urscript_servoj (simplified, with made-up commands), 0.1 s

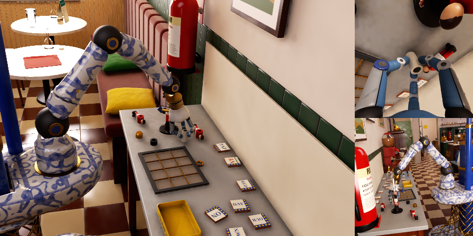R joints 1 32 2 105 -2 26 2, 597 10 43, 31 1 -95, 95 1 31, 23, tips 0 -19 145, 17 9 146, -17 10 146. Torso joints 422. Base. Camera -140 -1165 841, 45 76 -46, 87 -49 4
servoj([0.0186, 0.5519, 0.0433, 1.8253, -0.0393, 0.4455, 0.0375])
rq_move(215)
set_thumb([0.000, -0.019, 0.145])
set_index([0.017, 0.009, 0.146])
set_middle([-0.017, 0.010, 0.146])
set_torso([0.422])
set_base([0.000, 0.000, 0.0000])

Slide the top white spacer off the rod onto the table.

servoj([0.0176, 0.5619, 0.0420, 1.8334, -0.0405, 0.4257, 0.0379])
rq_move(241)
set_thumb([0.000, -0.011, 0.141])
set_index([0.004, 0.005, 0.141])
set_middle([-0.004, 0.003, 0.140])
